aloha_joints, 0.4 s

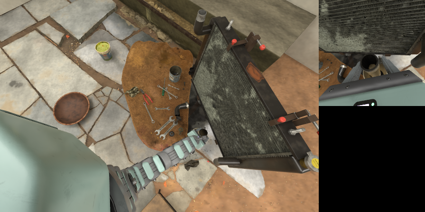R joints -20 -2 -1 20 3 -9 -6, 557 184 319, 65 28 -70, 39 -92 0, 69. Torso joints 20. Base. Camera 229 55 1322, 6 36 -93, 99 -16 0
[-0.350, -0.037, -0.013, 0.349, 0.048, -0.164, -0.101, 0.63, 0.020, 0.000, 0.000, 0.000]

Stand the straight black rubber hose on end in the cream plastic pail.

[-0.404, 0.028, 0.007, 0.203, 0.118, -0.039, -0.109, 0.54, 0.020, 0.000, 0.000, 0.000]
